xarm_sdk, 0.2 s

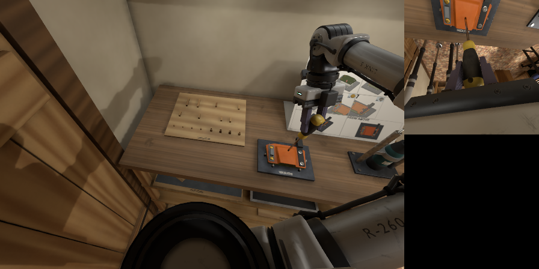R 557 -351 219, -40 -6 -91, 14 -99 0, 33. Base. Camera 245 -6 627, 60 -5 -79, -9 -100 0
arm.set_servo_cartesian([557.3, -350.8, 218.7, 179.8, 24.0, 7.9])
arm.set_gripper_position(253)
base.move(0.0, 0.0, 0.0)

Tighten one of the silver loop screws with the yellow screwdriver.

arm.set_servo_cartesian([541.9, -380.2, 215.1, 179.9, 30.6, 9.4])
arm.set_gripper_position(176)
base.move(-0.1, -0.1, 0.0)
